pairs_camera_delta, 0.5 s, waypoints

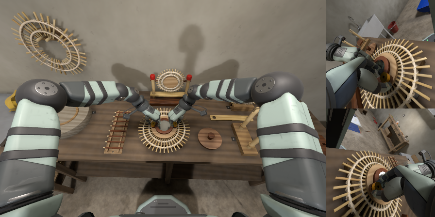R 61 82 671, 0 63 77, -90 34 -27, 10, tips 9 22 104, 13 52 105, 6 36 57, -9 34 51. L -49 81 675, 0 64 77, -97 -20 16, 20, tips 13 -17 105, 13 -62 105, 5 -36 62, -9 -34 56. Base. Head 0 50. Camera 649, 0 -63 -77

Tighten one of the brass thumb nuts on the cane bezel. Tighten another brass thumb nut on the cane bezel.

R: position x=+1 y=+1 z=+0 rotation rx=-0.2 ry=+7.7 rz=+9.3 grip=-10 thumb thumb_x=+9 thumb_y=+21 thumb_z=-6 index index_x=+3 index_y=-18 index_z=-7 middle middle_x=+0 middle_y=+1 middle_z=-4 ring ring_x=+0 ring_y=+2 ring_z=-4 | L: position x=+1 y=+0 z=+0 rotation rx=+0.0 ry=+0.0 rz=+0.0 grip=+1 thumb thumb_x=+0 thumb_y=+0 thumb_z=+0 index index_x=+0 index_y=+0 index_z=+0 middle middle_x=+0 middle_y=+0 middle_z=-1 ring ring_x=+0 ring_y=+0 ring_z=+0 | base forward=+0 left=+0 turn_left=+0.0
